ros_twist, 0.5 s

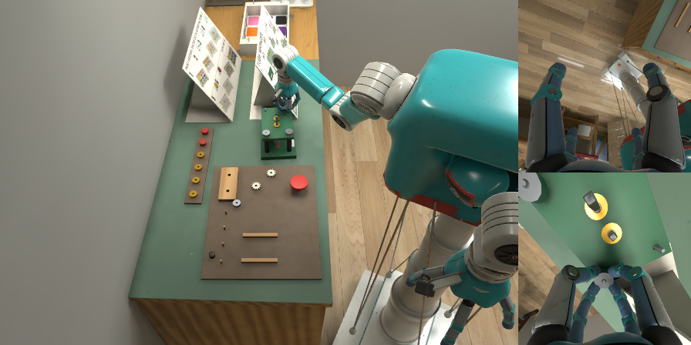R -263 -651 118, -1 0 -100, -75 -67 0, 20, tips 0 -17 123, 16 0 123, 0 16 123, -17 0 123. L 418 -7 507, 0 0 -100, 0 -100 0, 126, tips 0 73 123, 73 0 123, 0 -73 123, -73 0 123. Base. Camera 782 -120 1165, -53 -35 -77, -48 87 -6

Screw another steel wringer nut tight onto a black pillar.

right_twist: {linear: {x: 0.000, y: -0.001, z: 0.002}, angular: {x: -0.03, y: 0.01, z: -1.95}}
right_gripper: {position: 0.005}
right_thumb: {thumb_x: 0.000, thumb_y: 0.002, thumb_z: 0.000}
right_index: {index_x: -0.002, index_y: 0.000, index_z: 0.000}
right_middle: {middle_x: 0.000, middle_y: -0.004, middle_z: -0.002}
right_ring: {ring_x: 0.001, ring_y: 0.000, ring_z: -0.001}
left_twist: {linear: {x: 0.000, y: 0.000, z: 0.000}, angular: {x: 0.00, y: 0.00, z: 0.00}}
left_gripper: {position: 0.126}
left_thumb: {thumb_x: 0.000, thumb_y: 0.000, thumb_z: 0.000}
left_index: {index_x: 0.000, index_y: 0.000, index_z: 0.000}
left_middle: {middle_x: 0.000, middle_y: 0.000, middle_z: 0.000}
left_ring: {ring_x: 0.000, ring_y: 0.000, ring_z: 0.000}
cmd_vel: {linear: {x: 0.000, y: 0.000}, angular: {z: 0.000}}
